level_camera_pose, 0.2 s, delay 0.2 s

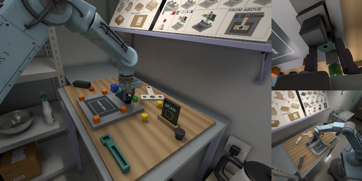R -35 329 576, 0 100 0, 91 0 42, 32. Camera 392, 2 44 90, 100 -5 0
R491582394500600500591500542032

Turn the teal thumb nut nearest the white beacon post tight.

R494582392500600500526500597032
